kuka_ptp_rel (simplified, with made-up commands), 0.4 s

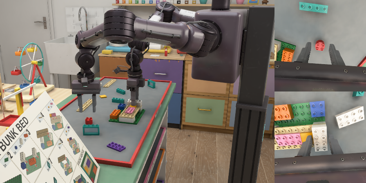R joints 104 -6 -113 91 -66 13 -5, 397 90 58, 0 0 -100, 21 -98 0, 39. L joints 111 54 -123 95 -73 10 68, 499 320 83, 0 0 -100, 88 48 0, 44. Torso joints 686. Base. Camera -184 1219 530, 43 -85 -32, -89 -45 0

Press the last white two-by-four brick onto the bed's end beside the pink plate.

R: PTP_REL {A1 4.16, A2 3.12, A3 3.84, A4 2.92, A5 -3.45, A6 3.27, A7 0.76}
R: GRIP(39.9)
L: PTP_REL {A1 -0.01, A2 -0.48, A3 0.71, A4 1.12, A5 -0.41, A6 -0.06, A7 1.59}
L: GRIP(46.5)
